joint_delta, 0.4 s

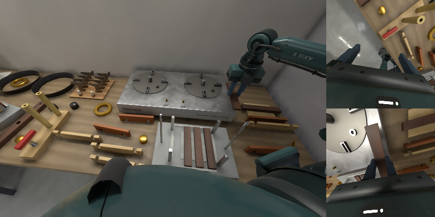R joints 95 81 -96 103 -90 89 49, 405 -444 959, 1 -1 -100, -46 -89 0, 27. L joints 123 69 -118 91 101 -92 38, 451 430 1038, 0 0 -100, 32 -95 0, 110. Torso joints 392. Base. Head -18 48. Camera 104 -24 1318, 64 -21 -74, -31 -95 0

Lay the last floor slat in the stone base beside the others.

R515465491668508500694473 L499500506499500495500500 T497 B500500500
